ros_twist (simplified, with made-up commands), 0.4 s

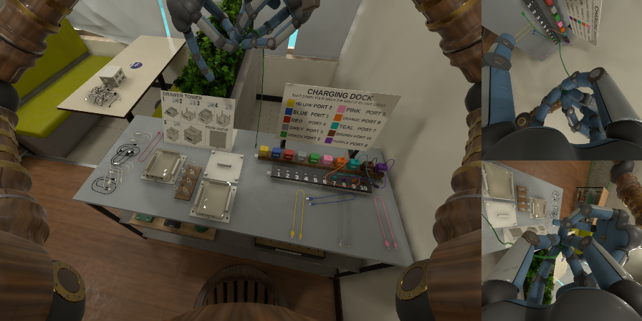R 624 -8 691, 0 77 -64, 69 46 56, 11, tips 0 -18 179, 12 0 180, 0 12 180, -17 -1 179. L 624 8 670, 0 -73 -69, 100 0 0, 8, tips 0 13 164, 116 0 177, 0 -15 164, -116 0 177. Base. Head 0 54. Camera 112 0 886, 58 0 -81, 0 -100 0

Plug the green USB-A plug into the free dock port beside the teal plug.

right_twist: {linear: {x: 0.000, y: -0.001, z: 0.000}, angular: {x: 0.00, y: 0.00, z: 0.00}}
right_gripper: {position: 0.000}
right_thumb: {thumb_x: 0.000, thumb_y: 0.000, thumb_z: 0.000}
right_index: {index_x: 0.003, index_y: 0.000, index_z: 0.001}
right_middle: {middle_x: 0.000, middle_y: 0.000, middle_z: 0.000}
right_ring: {ring_x: 0.000, ring_y: 0.000, ring_z: 0.000}
left_twist: {linear: {x: 0.002, y: 0.035, z: -0.005}, angular: {x: 0.00, y: 0.00, z: 0.00}}
left_gripper: {position: 0.012}
left_thumb: {thumb_x: 0.000, thumb_y: 0.028, thumb_z: 0.018}
left_index: {index_x: 0.000, index_y: 0.000, index_z: 0.000}
left_middle: {middle_x: 0.002, middle_y: -0.040, middle_z: 0.026}
left_ring: {ring_x: 0.000, ring_y: 0.000, ring_z: 0.000}
cmd_vel: {linear: {x: 0.000, y: 0.000}, angular: {z: 0.000}}
head: {pan: 0.00, tilt: 0.00}
